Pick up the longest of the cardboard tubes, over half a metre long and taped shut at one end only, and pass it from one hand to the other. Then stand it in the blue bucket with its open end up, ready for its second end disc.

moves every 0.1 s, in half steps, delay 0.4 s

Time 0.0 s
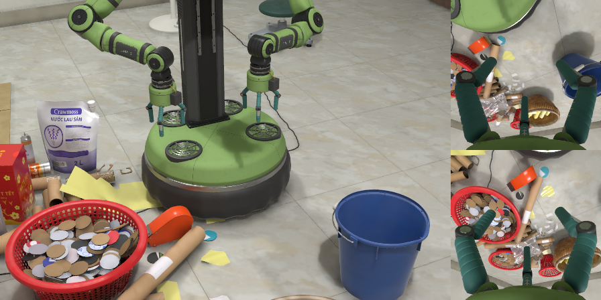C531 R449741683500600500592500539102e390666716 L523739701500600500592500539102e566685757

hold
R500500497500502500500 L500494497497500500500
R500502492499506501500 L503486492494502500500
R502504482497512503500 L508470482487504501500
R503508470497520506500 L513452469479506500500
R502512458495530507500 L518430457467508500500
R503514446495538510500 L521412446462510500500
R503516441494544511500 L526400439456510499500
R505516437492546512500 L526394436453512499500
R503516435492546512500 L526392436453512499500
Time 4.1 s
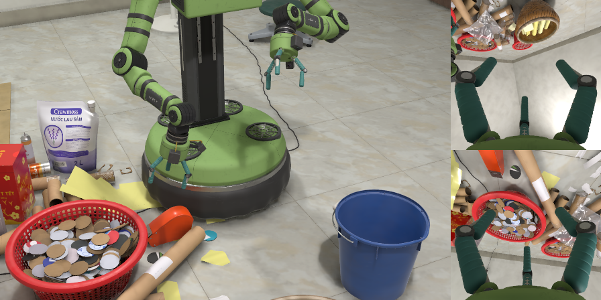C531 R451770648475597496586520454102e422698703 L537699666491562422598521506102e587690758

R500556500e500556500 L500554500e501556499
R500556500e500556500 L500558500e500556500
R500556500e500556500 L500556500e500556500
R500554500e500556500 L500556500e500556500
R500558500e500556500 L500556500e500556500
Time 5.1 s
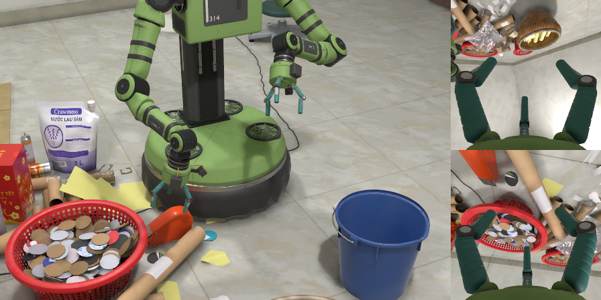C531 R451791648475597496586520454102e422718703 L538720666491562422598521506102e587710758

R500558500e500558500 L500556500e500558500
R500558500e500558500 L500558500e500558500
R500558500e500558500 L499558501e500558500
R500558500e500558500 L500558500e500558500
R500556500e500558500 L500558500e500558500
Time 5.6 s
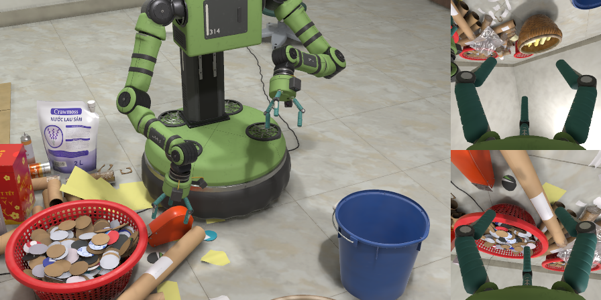C531 R451803648475597496586520454102e422731703 L538732666491562422598521506102e587724758

R500558500e500558500 L500558500e500558500
R500554500e499558499 L500554500e500556497
R500548500e496556498 L500548500e500554494
R500538500e494550500 L500538500e502546493
R500528500e497536500 L500526500e500534494
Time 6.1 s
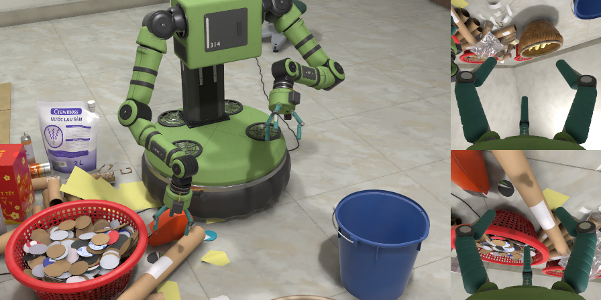C531 R451814648475597496586520454102e422742703 L537744666491562422598521506102e587735758

L500516500
hold
hold
hold
hold
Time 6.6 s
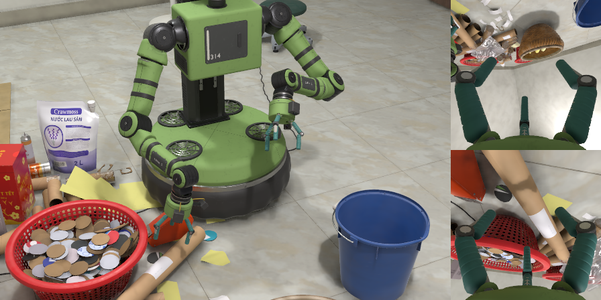C531 R451822648475597496586520454102e422751703 L538751666491562422598521506102e587743757

hold
R499510499
R496522498
R492546497501500499500 L500500500
R486568496
R480590496
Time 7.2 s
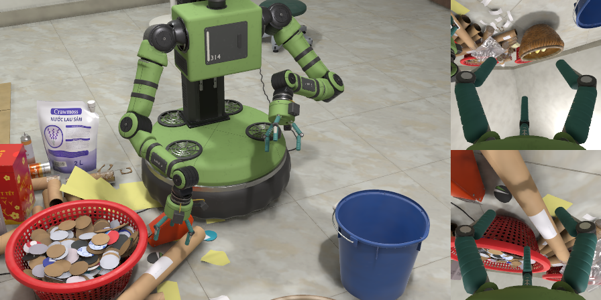C531 R451822648475597496586520454102e422751703 L537751666491562422598521506102e587744757

R478602496501500499500
R476598497
R479584498500500500500
R483564499
R489546499
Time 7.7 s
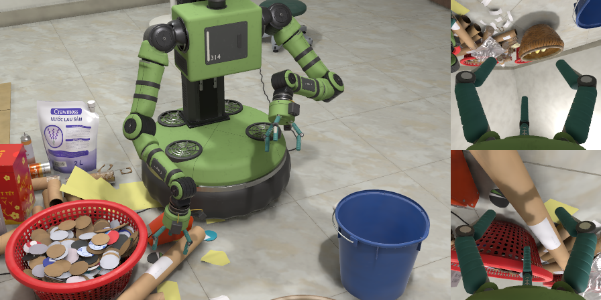C531 R448833647476597498586521454102e425752703 L538751666491562422598521506102e587744757

R494528500
hold
hold
R499502501500500500469
hold
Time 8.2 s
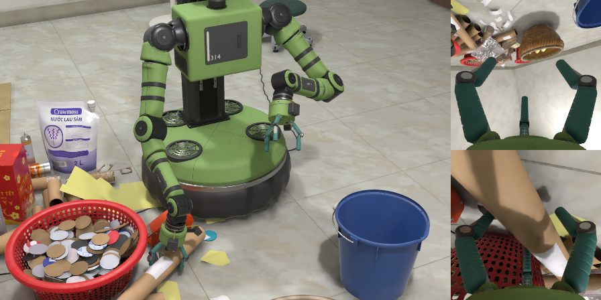C531 R445848647476597498586521454102e434753701 L537751666491562422598521506102e587744757

hold
hold
hold
hold
hold
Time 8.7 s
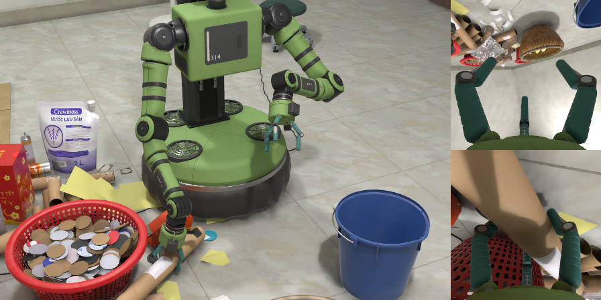C531 R445849647476597498586521454079e436753700 L537751666491562422598521506102e587744757

hold
hold
hold
hold
R501488499 L500496500497500500500
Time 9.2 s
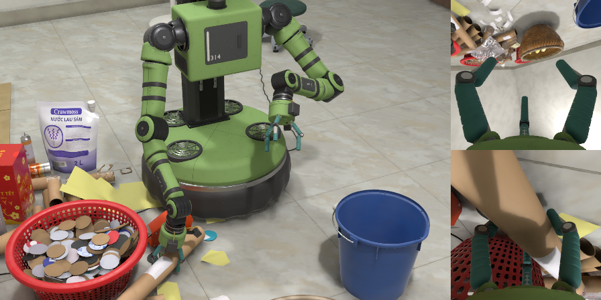C531 R445849647476597498586521454079e436753701 L537751666491562422598521506102e587744757

R501472499 L499490499494502500500
R511442501 L497482500492502500500
R522416504 L497474500489502499500
R536390507500502497500 L496462498484504501500
R546374509500502494500e449492506 L496450498480506499500
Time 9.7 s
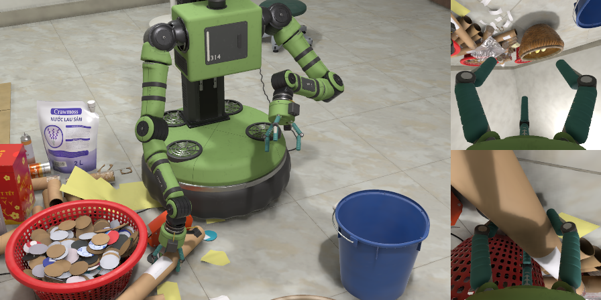C531 R445848647476597498586521454079e435753701 L537751666491562422598521505102e587744757

R552362512503506489500e453488499 L494440497475506499500
R555358513504508483500e461484495 L496432496472506499500
R556358511507510478500 L493428495470508500500
R559358509506512473500 L494426497467508500500
R565360503507514466500 L492424497467508500500
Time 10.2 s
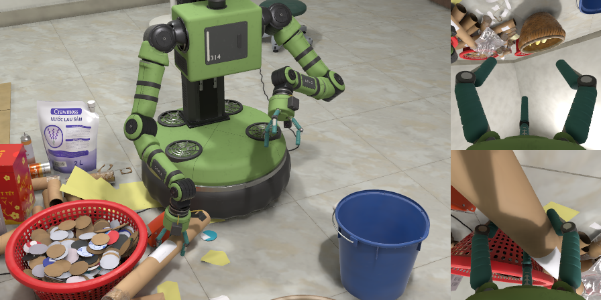C531 R450830648478597498586519453079e426753704 L537745666489554417598521501102e588744758

R569364499508518461500 L493426498467508500500
R571374495508520458500e494478473 L493424498467508500500
R573382491508520455500e482466465 L494426497467508500500
R571388489507520454500e471456459 L493424498467508500500
R573390488508520452500e482466468 L493424498467508500500
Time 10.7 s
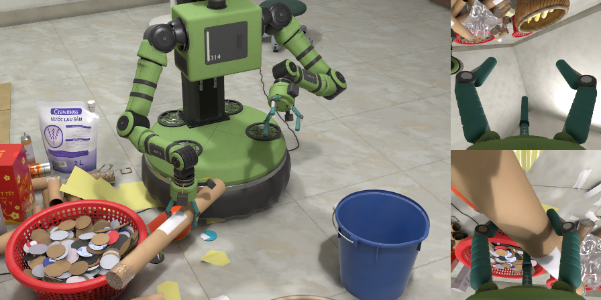C531 R463800650498600504584504446079e420750702 L535729665484534407598520491102e590743760

R571392489508520452500e498480477 L493424498469508498500
R571392487508522452500e515492484 L493424498469508498500
R571392487508522452500 L493424498469508498500
R571392487508522452500 L493424498467508500500
R571392487508520452500 L493424498467508500500
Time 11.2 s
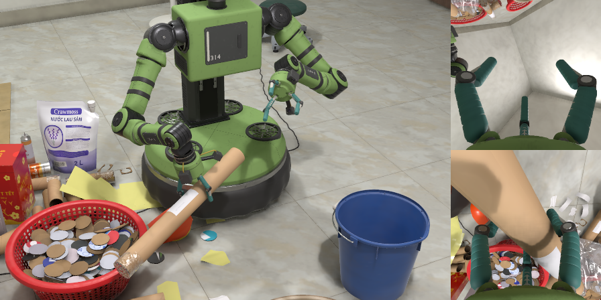C531 R478778648530595507573482434079e418744695 L534714665479513403597517481102e591742760

R571390487508520452500 L493426498469508501500e502494490
R569390486508520452500 L493426498469508501500
R569390486508520455500 L494424500467508500500
R569390486507520454500 L493424501467508500500
R569390486507520454500 L493426501467508500500
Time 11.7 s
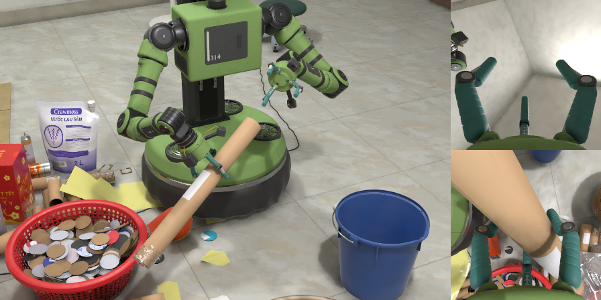C531 R492757645560580506554466423079e423744693 L533699664474493404596511473102e591741759

R569390486508522452500 L493430501470508500500
R567390485508522452500 L494436500473506500500
R569390486509522454500 L494446500477506499500
R573380485512524451500 L490468498484506501500
R576372488518526449500 L490488495490504501500
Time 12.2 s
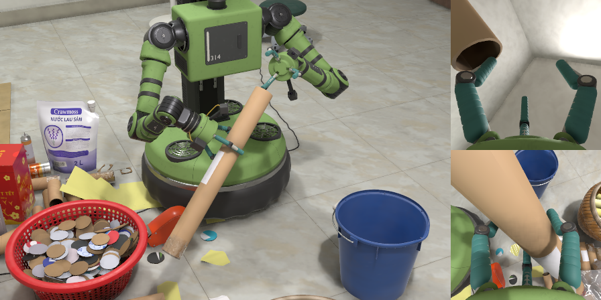C531 R504737643580560501533458415079e430745692 L531686664469474408594505467102e591740757

R576364488521526446500 L490506492496502501500
R571366492522524447500 L492520488
R560396492519522458500
R543428491511518468500
R529450493507512478491
